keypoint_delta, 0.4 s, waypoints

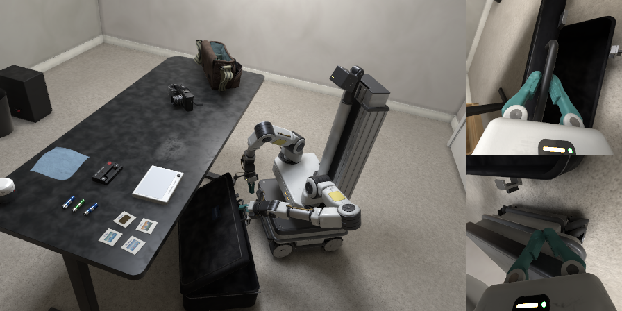R 251 1363 1457, 20 87 -46, -35 50 79, 0. L 171 1196 1151, -66 57 48, 69 71 11, 9. Camera 1578, 6 61 79, 99 -10 0

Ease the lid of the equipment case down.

R500500500 L533573500559521522541531520
